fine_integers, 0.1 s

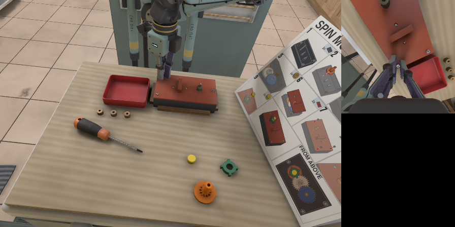R 519 68 79, 0 0 -100, 91 -42 0, 7. Base. Camera 1032 135 516, -63 -3 -78, -14 99 7
51947,6780,7935,26471,16869,18,745,0,0,0

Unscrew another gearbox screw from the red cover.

51646,6824,7935,21163,23246,-89,0,1,1,0
